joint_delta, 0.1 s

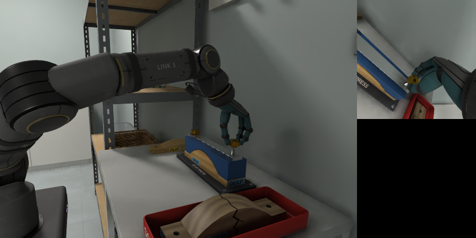R joints -114 -55 -88 80 -67 62 19, 584 -104 947, 0 0 -100, 100 0 0, 21, tips 13 22 104, 18 55 105, 4 56 105. Torso joints 404. Base. Camera 229 -571 1118, 39 90 -20, 92 -40 1

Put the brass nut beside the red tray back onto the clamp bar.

R508500500515498492507485t501514496i499491497m500493498 B500500500
